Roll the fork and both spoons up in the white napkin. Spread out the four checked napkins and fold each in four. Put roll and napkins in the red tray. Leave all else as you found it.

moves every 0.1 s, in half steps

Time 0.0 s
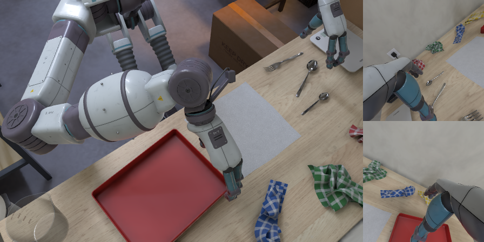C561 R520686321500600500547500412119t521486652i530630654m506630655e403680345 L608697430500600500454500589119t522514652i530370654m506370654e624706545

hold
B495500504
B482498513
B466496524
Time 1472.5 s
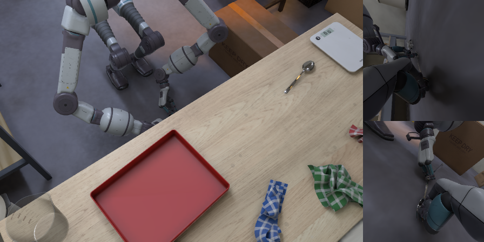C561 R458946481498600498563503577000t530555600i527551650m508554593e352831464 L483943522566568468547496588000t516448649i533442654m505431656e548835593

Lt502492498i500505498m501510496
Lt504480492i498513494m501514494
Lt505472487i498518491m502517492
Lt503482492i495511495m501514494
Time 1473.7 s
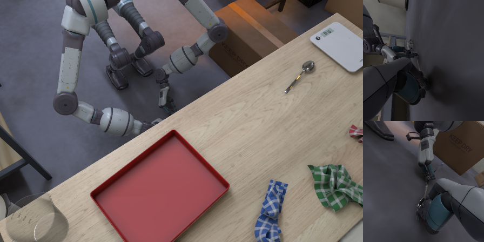C561 R458946481498600498563503577000t530555600i527552650m508554593e352831464 L483943522566568468547496588000t516448649i534441654m505431656e548835593

Lt505475490i496517492m502515493
Lt505476489i497516492m502516492
Ri499500500 Lt504487494i498510495m501513494
Lt506494498i506505499m501511496
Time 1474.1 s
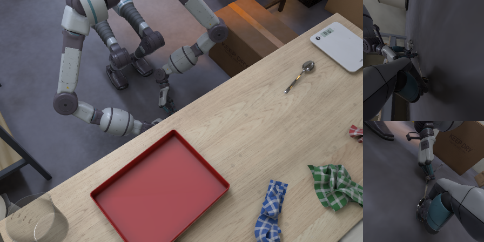C561 R458946481498600498563503577000t530555600i527552650m508554593e352831464 L483943522566568468547496588000t513440647i528446652m505431656e548835593

Ri500499500 Lt504501500i506500500m500508497
Lt502508502i502493503m501506498
Lt501508503i501493503m500506498
hold
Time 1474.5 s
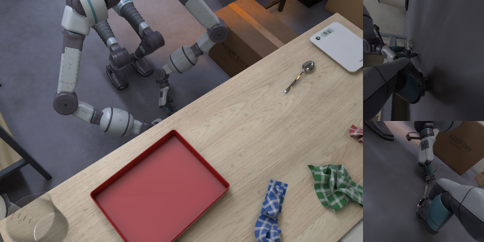C561 R458946481498600498564503577000t530555600i527551650m508554593e352831464 L483943522566568468547496588000t517443647i534443653m505431657e548835593

hold
Lt501493498i499505498m501509497
Lt504480492i497513494m502513494
Lt505472487i497518491m502517492
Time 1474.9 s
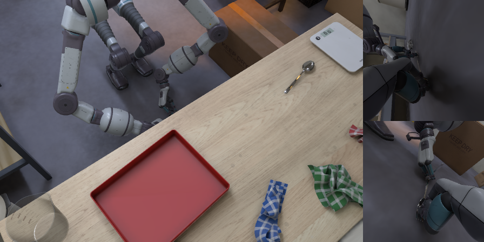C561 R458946481498600498563503577000t530554600i527551650m508554593e352831464 L483943522566568468547496588000t517445649i535443653m505432656e548835593

Lt504482492i494511495m501514493
Ri499500500 Lt503491496i500505498m501512495
Lt504498499i506503499m501510496
Lt503505501i505498501m501507498
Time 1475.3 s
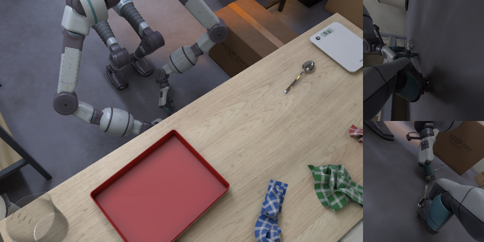C561 R458946481498600498563503577000t530554600i527551650m508554593e352831464 L483943522566568468547496588000t517439647i533448651m505431656e548835593

Lt500509503i501492503m501505499
Ri499501500
Lm501506498
Lt501500500i500501500m501508497
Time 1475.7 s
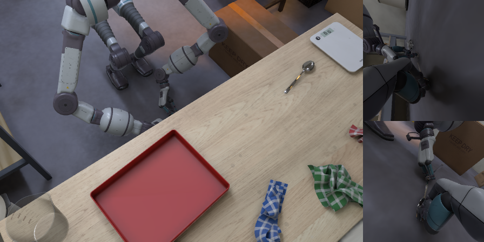C561 R458946481498600498563503577000t530555600i527552650m508554593e352831464 L483943522566568468547496588000t516447649i534441654m505431657e548835593

Lt503486495i498510496m501512495
Ri499500500 Lt505475489i496518491m501516492
Lt505476489i497515493m501516492
Ri500499500 Lt505486494i500508496m501513494
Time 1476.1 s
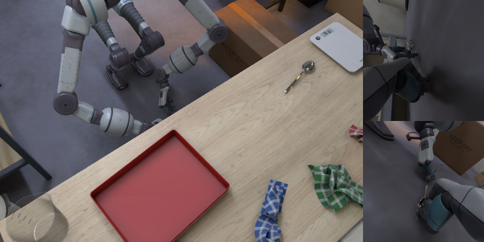C561 R458946481498600498563503577000t530555600i527552650m508554593e352831464 L483943521566568468547496588000t513441647i526446652m504432656e548835593

Lt506493497i506505498m502510496
Lt504500500i505500500m502508497
Lt502508502i501492503m501505498
Li501492503m500505498
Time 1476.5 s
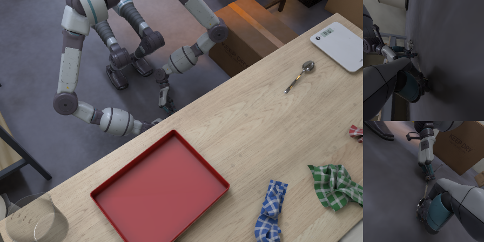C561 R458946481498600498563503577000t530555600i527551650m508554593e352831464 L483943522566568468547496588000t516442648i533446652m505431656e548835593

Lt501507502
hold
Lt501500500i500501500m501507498
Lt502486496i499509497m501511496
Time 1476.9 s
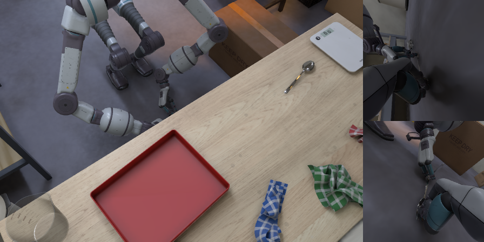C561 R458946481498600498563503577000t530554600i527551650m508554593e352831464 L483943522566568468547496588000t517448649i534440654m504431656e548835593

Lt504475490i497518492m502515493
Ri499500500 Lt504476489m502516493
Lt504487494i498511494m502513494
Lt506494498i507506498m501510496
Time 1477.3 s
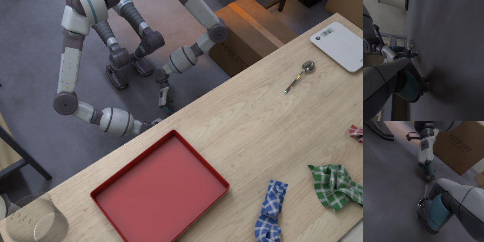C561 R458946481498600498563503577000t530554600i527552650m508554593e352831464 L483943522566568468547496588000t513440647i526444652m505432656e548835593

Ri499501500 Lt504501500i507501500m500508497
Lt501508502i502493502m500505498
Lt501508502
Lt501507502i501494502
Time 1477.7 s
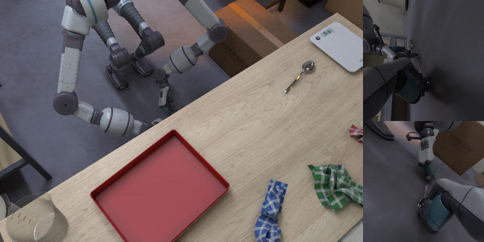C561 R458946481498600498563503577000t530555600i527552650m508554593e352831464 L483943522566568468547496588000t516444648i533445652m505431656e548835593

Ri499500500
hold
Ri500499500 Lm501506498
hold
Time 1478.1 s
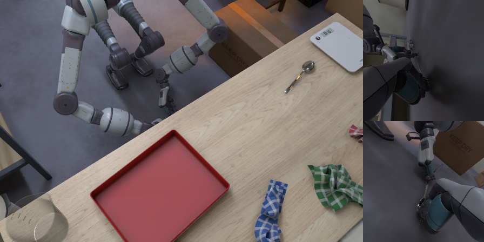C561 R458946481498600498563503577000t530555600i527552650m508554593e352831464 L483943522566568468547496588000t516447649i533444653m505431656e548835593

Lm501507498
hold
hold
hold
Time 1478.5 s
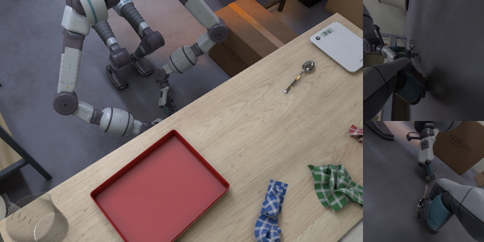C561 R458946481498600498563503577000t530555600i527551650m508554593e352831464 L483943522566568468547497588000t516448649i533444653m506431657e548835593

hold
hold
Lt502501501
hold
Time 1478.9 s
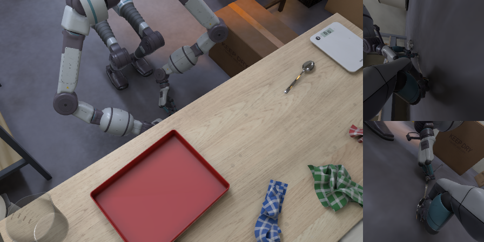C561 R458946481498600498563503577000t530554600i527551650m508554593e352831464 L483943522566568468547497588000t516448649i533444653m506431656e548835593

hold
Ri499500500 Li501496501
hold
Ri499501500 L503502506
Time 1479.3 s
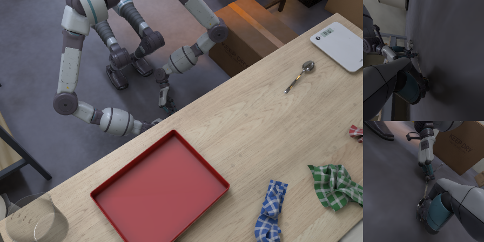C561 R458946481498600498563503577000t530554600i527552650m508554593e352831464 L483943522566568468547497588000t516448649i533444653m506431656e548835593

hold
hold
hold
hold
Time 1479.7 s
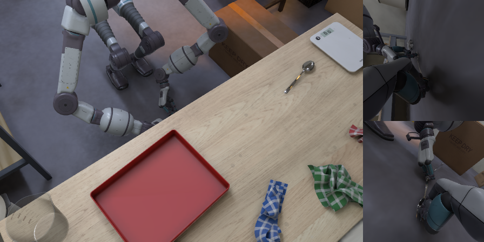C561 R458946481498600498563503577000t530555600i527552650m508554593e352831464 L483943522566568468547496588000t516448649i533444653m506431656e548835593

Ri500499500
hold
hold
hold
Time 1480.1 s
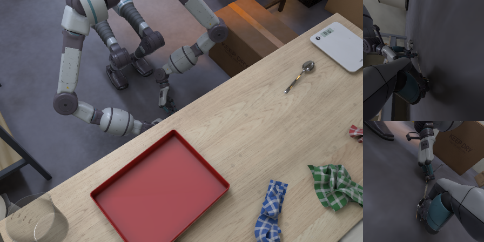C561 R458946481498600498563503577000t530555600i527551650m508554593e352831464 L483943522566568468547496588000t516448649i533444653m506431656e548835593

hold
Lt501501500
hold
hold
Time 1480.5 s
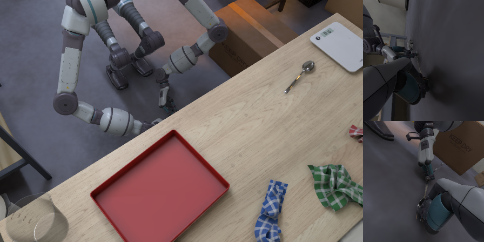C561 R458946481498600498563503577000t530555600i527551650m508554593e352831464 L483943522566568468547496588000t516448649i533444653m506431656e548835593

hold
hold
hold
Ri499500500
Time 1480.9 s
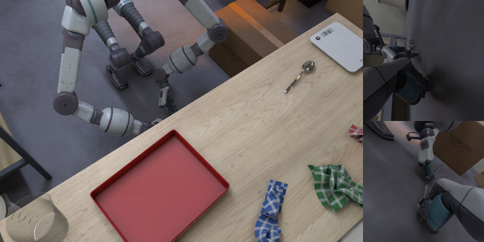C561 R458946481498600498563503577000t530555600i527551650m508554593e352831464 L483943522566568468547496588000t516449649i533444653m506431656e548835593

hold
hold
hold
Ri499501500
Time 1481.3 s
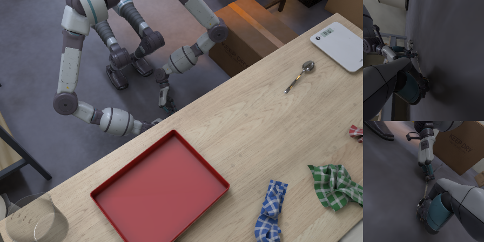C561 R458946481498600498563503577000t530554600i527552650m508554593e352831464 L483943522566568468547496588000t516449649i533444653m506431656e548835593

hold
hold
hold
hold
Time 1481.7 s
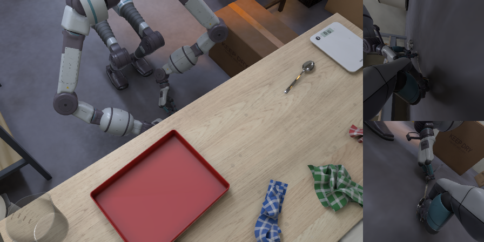C561 R458946481498600498563503577000t530555600i527552650m508554593e352831464 L483943522566568468547496588000t516449649i533444653m506431656e548835593

Ri500499500
hold
hold
hold
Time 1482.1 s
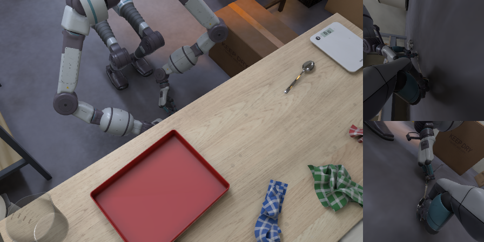C561 R458946481498600498563503577000t530555600i527551650m508554593e352831464 L483943522566568468547496588000t516449649i533444653m506431656e548835593

hold
hold
hold
hold
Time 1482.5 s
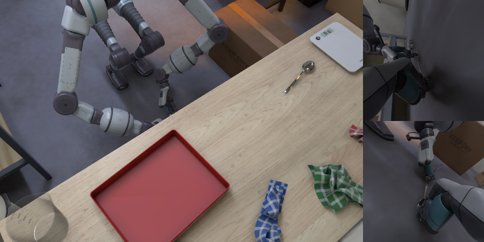C561 R458946481498600498563503577000t530555600i527552650m508554593e352831464 L483943522566568468547496588000t516449649i533444653m506431656e548835593

hold
hold
hold
hold
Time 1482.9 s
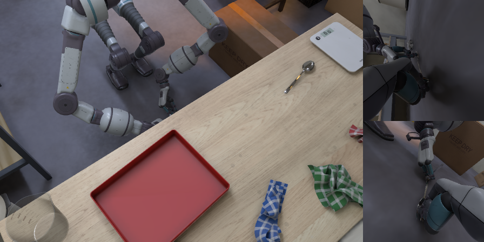C561 R458946481498600498563503577000t530555600i527552650m508554593e352831464 L483943522566568468547496588000t516449649i533444653m506431656e548835593

Ri499500500
hold
hold
Ri500501500
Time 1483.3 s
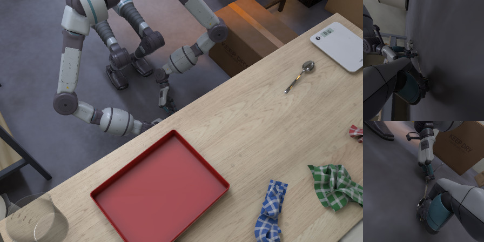C561 R458946481498600498563503577000t530554600i527552650m508554593e352831464 L483943522566568468547496588000t516449649i533444653m506431656e548835593

hold
hold
hold
Ri499500500
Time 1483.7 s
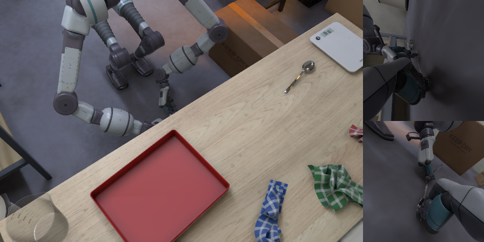C561 R458946481498600498563503577000t530555600i527552650m508554593e352831464 L483943522566568468547496588000t516449649i533444653m506431656e548835593

Ri500499500
hold
Ri500498499
hold
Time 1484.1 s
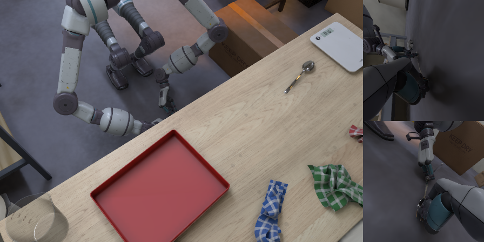C561 R458946481498600498563503577000t530555600i527552650m508554593e352831464 L483943522566568468547496588000t516449649i533444653m506431656e548835593

hold
hold
Ri500498499
hold
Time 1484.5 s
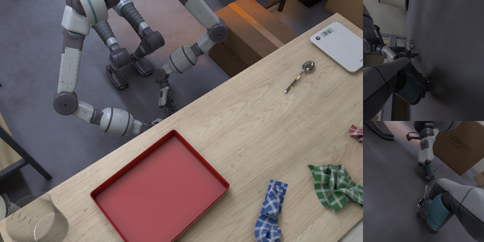C561 R458946482498600498564503577000t530555600i527551650m508554593e352831464 L483943522566568468547496588000t516449649i533444653m506431656e548835593

Ri500497499
hold
hold
hold
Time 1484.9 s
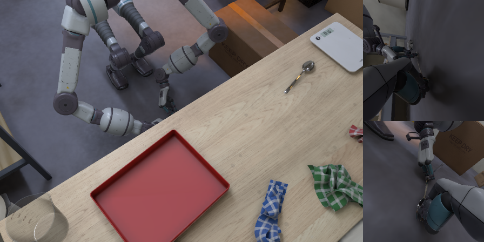C561 R458946482498600498564503577000t530555600i527551650m508554593e352831464 L483943522566568468547496588000t516449649i533444653m506431656e548835593

Li502495502
hold
hold
Lt502491498i499505498m500510496
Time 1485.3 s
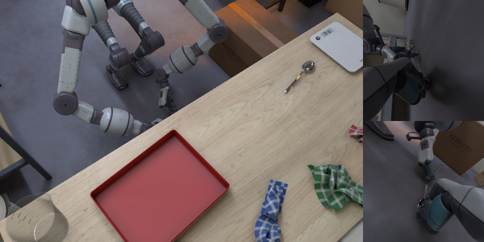C561 R458946481498600498564503577000t530555600i527551650m508554593e352831464 L483943522566568468547496588000t517449649i534440654m506431656e548835593

Lt504479493i497514494m501514494
Lt505472488i497518491m501517492
Ri500498499 Lt504482492i496509496m501514493
Lt503491496i500505497m501512494
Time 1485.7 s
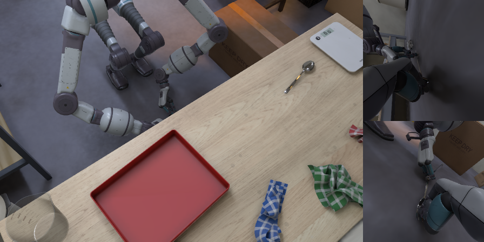C561 R458946482498600498564503577000t530554600i527551650m508554593e352831464 L483943522566568468547496588000t516439647i530446652m504432656e548835593

Lt503498499i503502499m502510496
Lt501505502i500495502m502507498
Lt501509504i501493503m501506499
Lt501508503m500506498
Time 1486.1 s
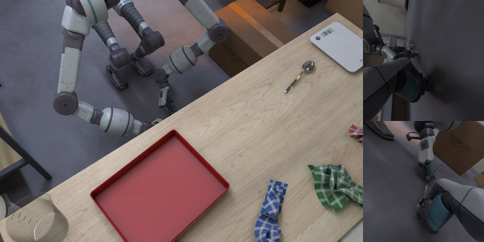C561 R458946482498600498564503577000t530555600i527551650m508554593e352831464 L483943522566568468547496588000t517442648i533444653m505431657e548835593

hold
Lt501505501
Lt501502501
Ri500499499 Lt501492497i500504498m501510496
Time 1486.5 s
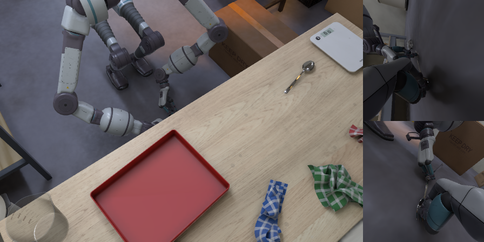C561 R458946482498600498564503577000t530555600i527551650m508554593e352831464 L483943522566568468547496588000t517448650i534441654m505431656e548835593

Lt503480492i499512495m502514494
Lt504473488i497516493m502516493
Ri500498499 Lt503484493i499506497m501513494
Lt502493497i502502499m501511495
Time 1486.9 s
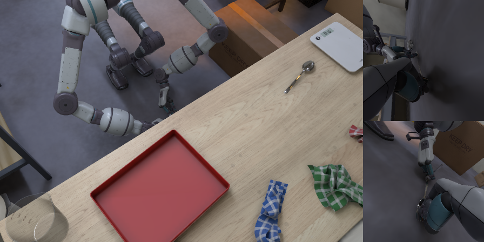C561 R458946482498600498564503577000t530555600i527551650m508554593e352831464 L483943522566568468547496588000t515441648i530447651m505432656e548835593

Ri500497499 Lt503500500i505498501m501508497
Ri501496499 Lt501508502i502492503m501506498
Lt500509503i502493503
Ri501496498 Lt500507502i501495502m500506498
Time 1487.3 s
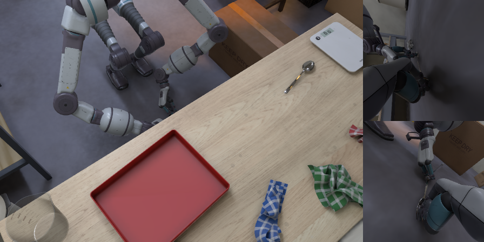C561 R458946481498600498564503577000t530554600i528551650m508554593e352831464 L483943522566568468547496588000t517445649i535442653m505431656e548835593

Ri500496498 Li500498501
Ri500494497 Lt502492498i498505498m501509497
Lt504479492i497513494m501514494
Lt505472487i497518491m501517492
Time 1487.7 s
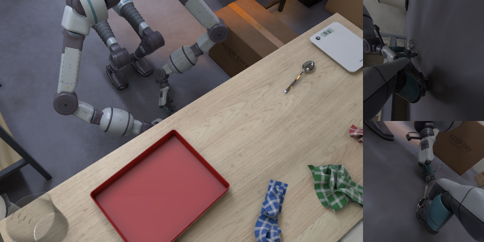C561 R458946482498600498564503577000t530554600i527550650m508554593e352831464 L483943522566568468547496588000t518442648i535445652m505432656e548835593

Ri501495498 Lt504482492i494511495m501515493
Ri501496498 Lt503492497i500505498m502512495
Lt505498499i506503499m503510496
Ri500496498 Lt503505502i505498501m502507498
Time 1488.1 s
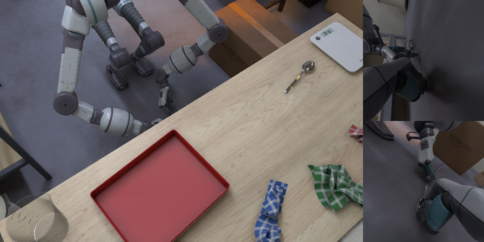C561 R458946481498600498564503577000t530554600i528551650m508554593e352831464 L483943522566568468547496588000t517439647i533448651m505431656e548835593

Lt500510503i501492503m501506498
Ri500497499 Lt500509503m500506498
Ri500498499
hold
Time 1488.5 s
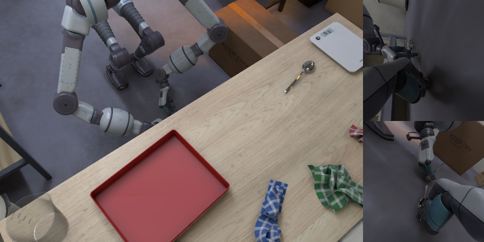C561 R458946481498600498563503577000t530554600i527551650m508554593e352831464 L483943522566568468547496588000t516446649i534441654m505431657e548835593

Ri500498499 Lt502492498i499506498m501510496
Ri500499500 Lt504480492i497514494m502514494
Lt505472487i497519491m502517492
Lt504482492i495511495m501515494
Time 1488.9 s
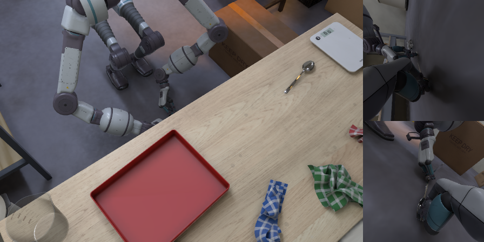C561 R458946481498600498563503577000t530553600i527551650m508554593e352830464 L483943522566568468547496588000t518440648i534446652m505432656e548835593

Ri499500500 Lt503491496i500505497m501512495
Ri499501500 Lt505497499i505503499m501509496
Ri499502500 Lt504504501i506498501m502507497
Lt501509502i502492503m501505498
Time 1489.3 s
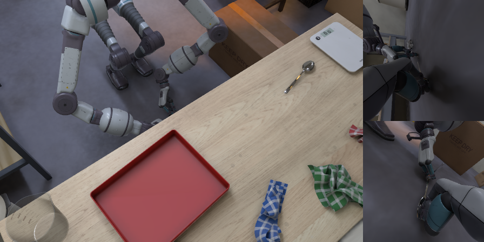C561 R458946481498600498563503577000t530552601i527554651m508554593e352830464 L483943522566568468547496588000t517440647i533447651m504431656e548835593

Rt500502499i498504501 Lt500508503m501505499
Rt500502500i498505502
Ri498506502
Lt502492498i499506498m501509496
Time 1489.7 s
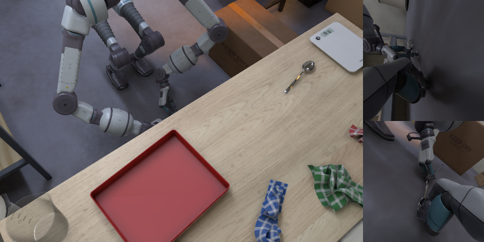C561 R458946481498600498563503577000t529552601i527555652m508554593e352830464 L483943522566568468547497588000t516448650i534440654m505431657e548835593

Ri498504501 Lt504480492i497514494m501514493
Lt506472487i497519491m501517492
Ri498504501 Lt504482492i494511495m501514494
Ri497509502 Lt503491497i500504498m502511496
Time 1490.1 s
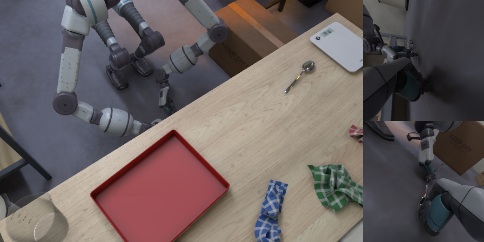C561 R458946481498600498563503577000t529552601i527555652m508554593e352830464 L483943522566568468547496588000t516439647i530446652m503433655e548835593

Ri497510503 Lt505498499i505503499m503509497
Ri497510503 Lt503504501i505498501m502506498
Ri498507502 Lt500509502i501493503m501505498
Ri497508502
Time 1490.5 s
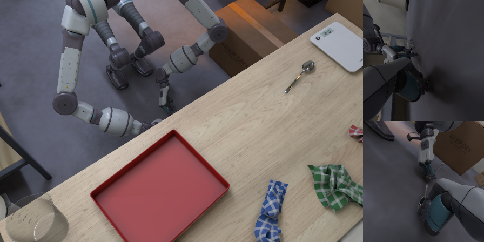C561 R458946481498600498563503577000t529552601i526556652m508554593e352830464 L483943522566568468547497588000t517441648i533445652m504432656e548834593

Li501495502
hold
Ri497509502
Lt501499500i500501499m501506498
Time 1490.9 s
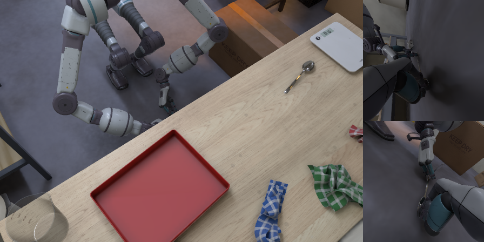C561 R458946481498600498563503577000t529552601i526556652m508554593e352830464 L483943522566568468547497588000t516447649i534441654m505432656e548834593

Ri497510503 Lt502487495i499509496m501510496
Lt504475489i497517492m502514493
Ri497510503 Lt503479491
Ri497511503 Lt503489496i502507497m501511496
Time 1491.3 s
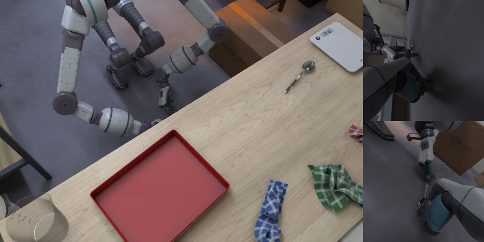C561 R458945481498600498563503577000t529553601i526557653m508554593e352830464 L484943522566568468547497588000t513441647i526445652m505432656e548834594

Ri496512503 Lt505496499i508503500m500509497
Rt500501499i496513503 Lt503503501i507498501m500506498
Lt500508502i502493503m501504499
Lm501504498
